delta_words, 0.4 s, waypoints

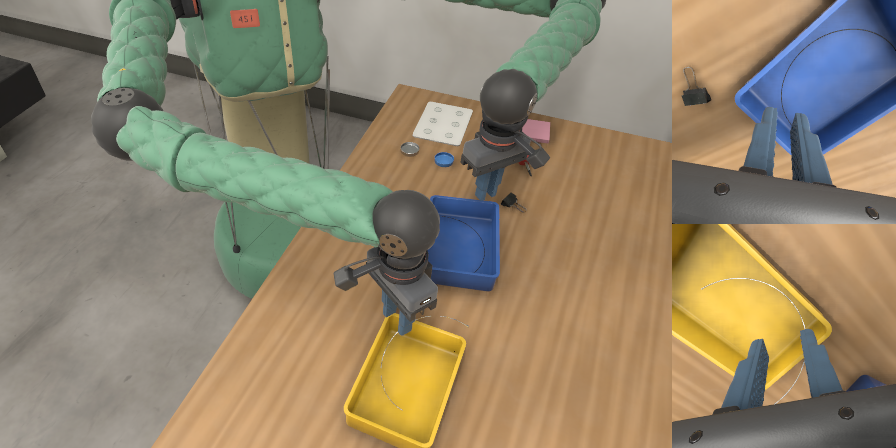R 75 721 485, 0 100 -1, -52 1 85, 30. L 266 718 765, 0 100 0, -91 0 -41, 14. Camera 841, -2 72 69, 100 3 0

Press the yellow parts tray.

R down 66 away 4 tipaway 1 close 10 L right 0 tipaway 0
